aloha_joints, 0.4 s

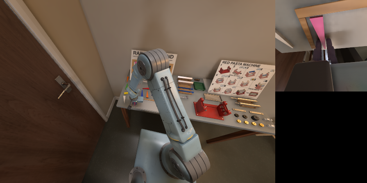R joints -40 47 5 115 -17 22 43, 394 317 20, 0 0 -100, 11 -99 0, 13. Torso joints 526. Camera 12 201 724, 58 13 -80, 22 -98 0
[-0.693, 0.817, 0.087, 2.004, -0.302, 0.384, 0.743, 0.18, 0.526]

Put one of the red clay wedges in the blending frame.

[-0.687, 0.789, 0.094, 2.005, -0.304, 0.414, 0.731, 0.18, 0.526]
